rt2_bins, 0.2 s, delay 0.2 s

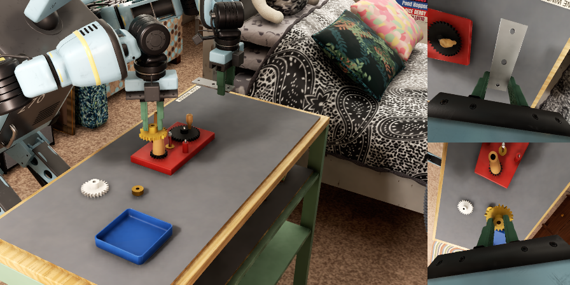R 574 -126 982, 0 0 -100, 79 61 0, 20. L 561 247 921, -1 0 -100, 1 100 0, 39. Base. Camera 1229 -1043 1592, -41 76 -50, 87 49 2

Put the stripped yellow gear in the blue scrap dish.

0 140 97 111 128 128 128 255 128 128 128 128 128 128 187 128 128 128
